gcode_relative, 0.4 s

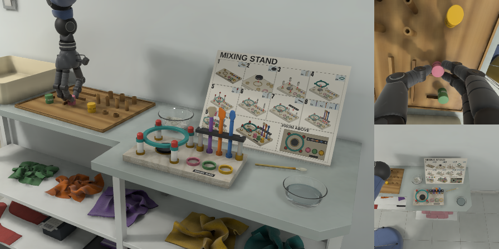R 699 158 48, -2 -1 -100, -91 -42 2, 21, tips 0 -22 176, 15 20 178, -15 22 178. Base. Camera 133 -1138 518, 62 68 -40, 75 -66 3

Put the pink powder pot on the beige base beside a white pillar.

G91 G1 X3.3 Y-52.3 Z33.3 A0.1 B-0.1 C-14.7 S6.4
M100 (thumb) 0.0 1.4 0.1
M100 (index) 0.0 -1.6 -0.4
M100 (middle) 0.0 -2.3 -0.6
